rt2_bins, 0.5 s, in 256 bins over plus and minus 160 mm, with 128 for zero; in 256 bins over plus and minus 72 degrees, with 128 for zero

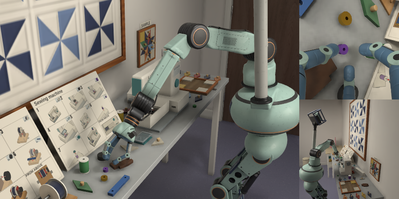R 371 677 51, 21 68 -70, 93 7 35, 35, tips 0 -25 147, 22 12 147, -22 13 147. Base. Camera -307 1695 817, 41 -82 -39, -89 -45 0

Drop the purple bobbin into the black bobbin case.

0 136 144 113 127 128 128 193 128 128 128 128 128 128 128 128 128 128 128 128
